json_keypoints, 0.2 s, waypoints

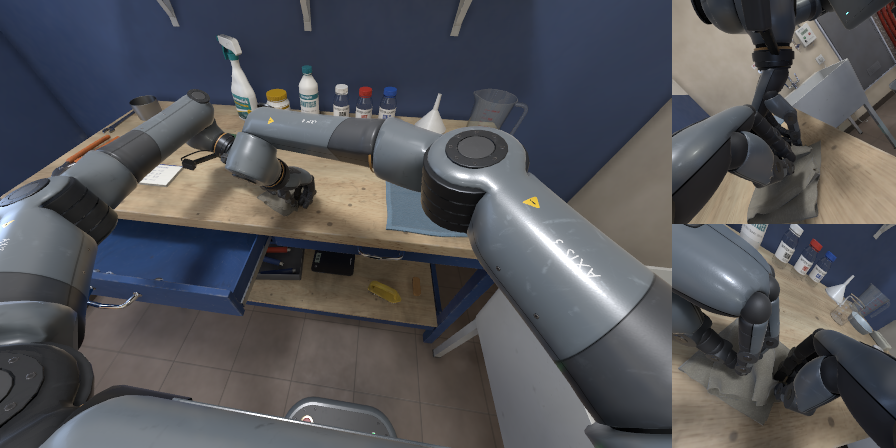R 575 182 177, 2 4 -100, 87 -49 0, 0, tips 17 42 121, 24 58 124, 6 57 123, -13 54 121. L 595 248 195, -9 -46 -88, 16 87 -47, 0, tips 16 -41 123, 24 -52 125, 6 -52 124, -13 -52 121. Camera 127 11 627, 65 9 -76, 14 -99 0
{"right": {"points": [571.9, 177.0, 297.4, 565.9, 186.6, 177.5, 583.3, 176.8, 177.5], "thumb": [17.0, 41.8, 121.2], "index": [24.5, 57.9, 123.9], "middle": [5.6, 56.9, 123.1], "ring": [-13.2, 53.9, 121.1]}, "left": {"points": [605.6, 302.5, 301.4, 596.7, 256.3, 190.5, 593.5, 238.9, 199.8], "thumb": [16.3, -41.0, 123.1], "index": [23.9, -52.1, 124.9], "middle": [5.6, -51.6, 124.1], "ring": [-13.0, -51.5, 120.9]}}

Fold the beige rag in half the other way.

{"right": {"points": [572.1, 177.1, 291.1, 566.1, 186.8, 171.3, 583.5, 177.0, 171.3], "thumb": [18.1, 47.2, 119.2], "index": [24.5, 52.2, 122.0], "middle": [5.6, 56.9, 122.6], "ring": [-13.4, 54.7, 121.1]}, "left": {"points": [605.6, 302.4, 301.3, 596.7, 256.3, 190.5, 593.5, 238.8, 199.8], "thumb": [17.3, -43.8, 122.0], "index": [23.9, -49.6, 124.1], "middle": [5.6, -51.1, 123.9], "ring": [-13.5, -52.1, 120.8]}}
